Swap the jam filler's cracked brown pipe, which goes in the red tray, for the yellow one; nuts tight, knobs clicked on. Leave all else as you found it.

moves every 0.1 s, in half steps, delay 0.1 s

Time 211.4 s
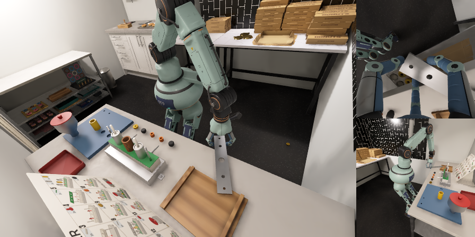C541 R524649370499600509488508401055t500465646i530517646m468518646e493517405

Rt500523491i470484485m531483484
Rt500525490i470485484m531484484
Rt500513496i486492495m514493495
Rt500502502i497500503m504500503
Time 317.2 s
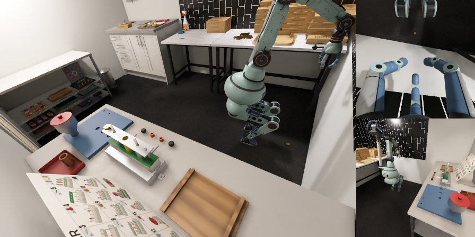C541 R717647503500600500583500556040t500472646i524514647m476514647e649543535

hold
hold
hold
R500518500
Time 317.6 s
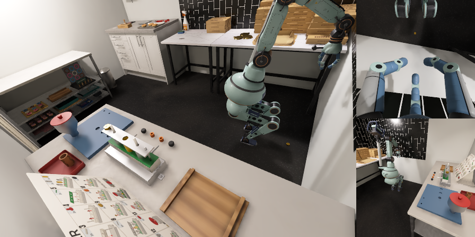C541 R717648503500600500583500556040t500472646i524514647m476514647e649544535

R498540499
R496568500501500503500
R496590500502500504500
R494604499502500504500
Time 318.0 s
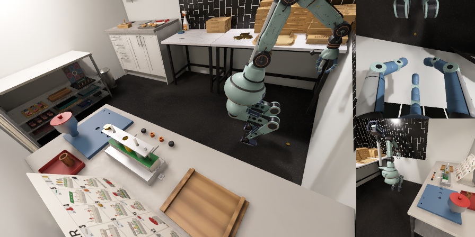C541 R717659503498600501583501556040t500472646i524514647m475514647e653545533

R494608499502500504500
R493612500502500504500
R493608500502500504500
R494608499501500503500
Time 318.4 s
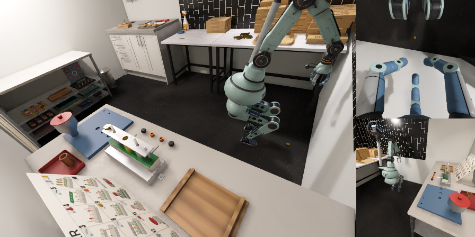C541 R715683503495600503583503556040t500472646i524514647m475514647e669551526

R496610500501500503500
R496612500501500503500
R497608501
R497610501500500500500
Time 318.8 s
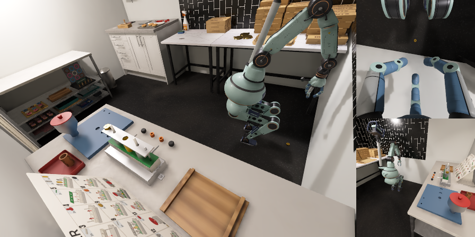C541 R714707503492600504583504556040t500472646i524514647m475514647e686563517

R497610501
R498608499500500500500
R500608500
R500608500502500501500
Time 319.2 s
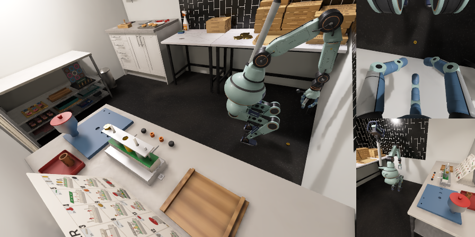C541 R714731503491600504582505556040t500472646i524514647m475514647e702582509

R499608502
R497610501499500502500
R500608500
R500608500500500500500
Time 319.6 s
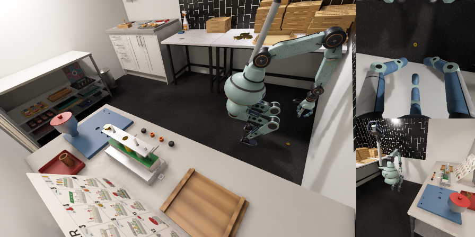C541 R714756503489599505582506556040t500472646i524514647m475514647e712605504

R497608501
R499600502
R499594502
R497592501
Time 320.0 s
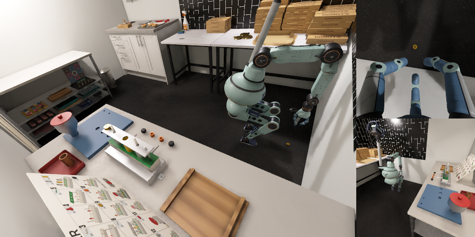C541 R714779503489599505582506556040t500472646i524514647m475514647e717627501

R498590499
R500588500
R499588502
R497588501
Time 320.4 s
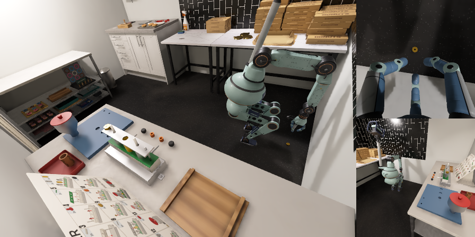C541 R714799503489599505582506556040t500472646i524514647m475514647e717648502

R497584501
R497574501
R497562501498500496500
R499554502
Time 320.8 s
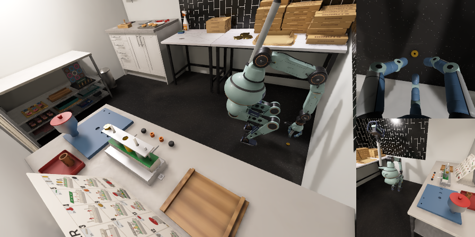C541 R714816503489599505582506556040t500472646i524514647m475514647e713666503

R499554502499500495500
R497554501497500494500
R497552501497500494500
R497546501497500494500
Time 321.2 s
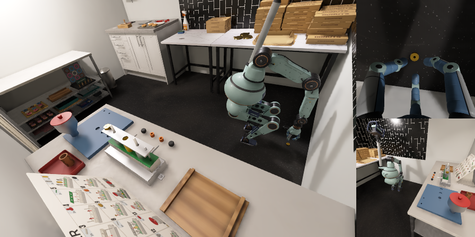C541 R713828503493600503583504556040t500472646i524514647m475514647e708678506

R497536501
R499520502
R500506500
hold
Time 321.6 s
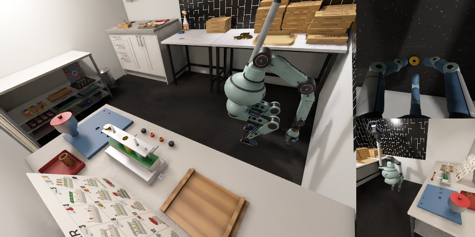C541 R713834503495600502583503556040t500472646i524514647m475514647e704686508

hold
hold
R501510498499500497500
R502522497498500496500
R500530496498500496500
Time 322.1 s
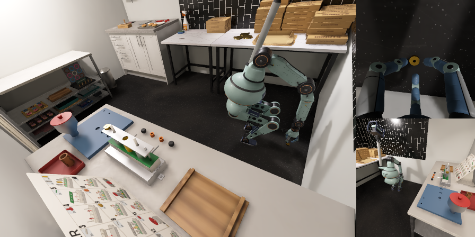C541 R713836503496600502583502556040t500472646i524514647m475514647e704687508

R500532496498500496500
R500532496499500495500
R501528498499500495500
R500522500
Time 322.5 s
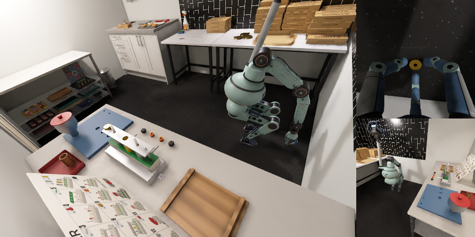C541 R714843502499600501583500556040t500472646i524514647m475514647e699695510

R499518502
R500512500
R500504500
hold
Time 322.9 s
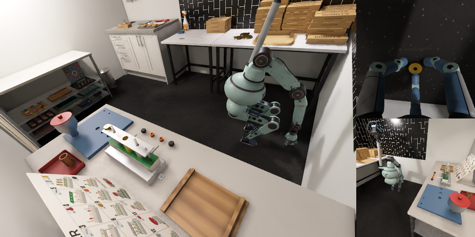C541 R714846502500600500583500556040t500472646i524514647m475514647e695699511

Rt500504500i496497500m505498500
hold
Rt500504500i496497500m505497500
Rt500504501i495497500m505497500
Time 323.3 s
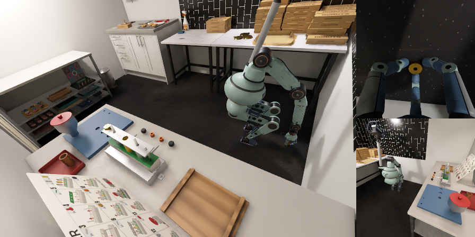C541 R713846502500600500583500556033t500475646i521512647m479512647e695699511

Rt500504501i495497500m505497500
Rt500505500i495497500m505497500
Rt500506499i499500499m501500499
Rt500507497i492495496m509495496
Rt500512494i484491491m517490491
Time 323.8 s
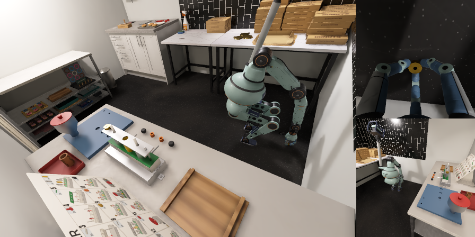C541 R713846502500600500583500556026t500479647i518510648m482510648e695699511

Rt500516492i478487487m523486486
hold
Rm521487487
Ri479489488
